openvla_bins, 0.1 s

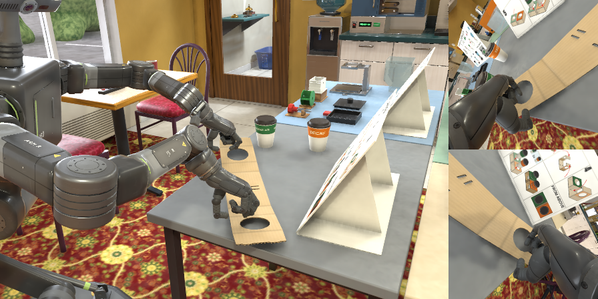R 28 169 948, 4 97 22, 100 -5 4, 19, tips 17 23 106, 17 71 108, 6 44 74, -10 39 65, -21 39 59. L 0 5 1315, 3 83 55, -100 6 -4, 19, tips 17 -23 107, 17 -70 107, 6 -43 74, -10 -41 64, -21 -39 58. Base. Camera 566, -4 -92 -40

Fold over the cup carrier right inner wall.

128 124 124 132 128 125 50 128 128 128 128 128 128 128 128 128 128 128 128 128 128 128 129 131 115 123 134 125 52 128 128 128 128 128 128 128 128 128 128 128 128 128 128 128 128 128 128
